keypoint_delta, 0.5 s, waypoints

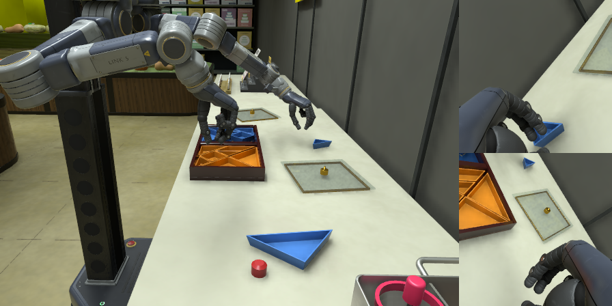R -34 248 738, -7 100 -5, 83 9 55, 15, tips 15 32 124, 24 61 125, 7 62 125, -10 40 66, -21 39 59. L 286 362 1225, 19 98 -9, -88 21 42, 14, tips 15 -32 124, 24 -61 126, 7 -61 125, -10 -40 66, -22 -39 59. Base. Camera 445, 0 36 93, 100 -1 0

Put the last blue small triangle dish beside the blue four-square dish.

R500501500504499503497499498t500500500i500499500m500500500r500500499l500500499 L546520500507499499517494501t500500500i500500500m500499501r500500499l500500500 B500500500
